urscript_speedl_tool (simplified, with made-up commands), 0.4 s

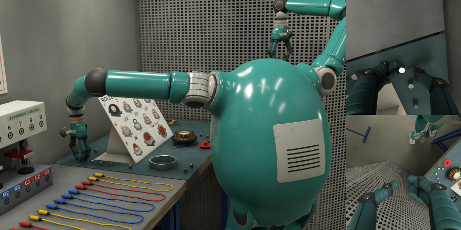R 463 212 1824, 1 100 1, -95 1 -30, 19, tips 0 -19 145, 12 17 146, -12 17 146. L -397 556 1611, -1 100 0, -75 -1 67, 20, tips 0 19 145, 12 -18 146, -12 -18 146. Base. Camera 577, -1 24 97, 100 3 0

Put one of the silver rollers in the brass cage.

right: speedl(in_tool([0.000, 0.000, 0.000, 0.00, 0.00, 0.00]), a=5)
right: rq_move(216)
right: set_thumb([0.000, 0.000, 0.000])
right: set_index([0.000, 0.000, 0.000])
right: set_middle([0.000, 0.000, 0.000])
left: speedl(in_tool([0.000, 0.000, 0.000, 0.00, 0.00, 0.00]), a=5)
left: rq_move(235)
left: set_thumb([0.000, -0.011, 0.000])
left: set_index([0.000, 0.012, -0.001])
left: set_middle([0.000, 0.012, -0.001])
set_base([0.000, 0.000, 0.000])
